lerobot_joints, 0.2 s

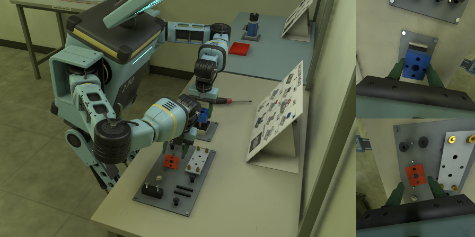R joints 108 49 -96 122 94 -90 -30, 365 -207 62, -21 -4 -98, 95 21 -22, 62. L joints 111 22 -93 113 87 -88 1, 396 41 87, -1 1 -100, -100 0 1, 54. Torso joints 440. Base. Camera 694 -1068 856, -28 77 -57, 94 35 1
{"right_j1.pos": 108.0, "right_j2.pos": 48.9, "right_j3.pos": -95.6, "right_j4.pos": 121.7, "right_j5.pos": 93.6, "right_j6.pos": -89.6, "right_j7.pos": -29.8, "right_grip.pos": 56, "left_j1.pos": 110.7, "left_j2.pos": 21.7, "left_j3.pos": -93.1, "left_j4.pos": 112.6, "left_j5.pos": 87.0, "left_j6.pos": -87.5, "left_j7.pos": 1.2, "left_grip.pos": 49, "t1.pos": 440.1, "forward.pos": 0.0, "left.pos": 0.0, "turn_left.pos": 0.0}

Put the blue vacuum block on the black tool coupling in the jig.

{"right_j1.pos": 107.9, "right_j2.pos": 48.9, "right_j3.pos": -95.6, "right_j4.pos": 121.7, "right_j5.pos": 93.6, "right_j6.pos": -89.5, "right_j7.pos": -29.9, "right_grip.pos": 56, "left_j1.pos": 109.2, "left_j2.pos": 21.5, "left_j3.pos": -94.1, "left_j4.pos": 112.2, "left_j5.pos": 85.2, "left_j6.pos": -86.6, "left_j7.pos": 1.1, "left_grip.pos": 40, "t1.pos": 440.1, "forward.pos": 0.1, "left.pos": 0.0, "turn_left.pos": 0.0}
